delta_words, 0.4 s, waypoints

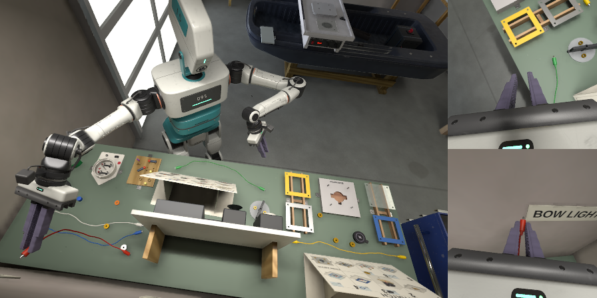R -450 628 89, -28 53 -80, -95 -1 32, 13. L 270 964 587, 42 88 -21, -45 0 -89, 25. Base. Camera 1112, 5 85 53, 100 -6 0

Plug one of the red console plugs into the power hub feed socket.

R right 78 up 13 near 27 tipnear 5 ccw 9 tipleft 2 close 12 L right 0 B500500500
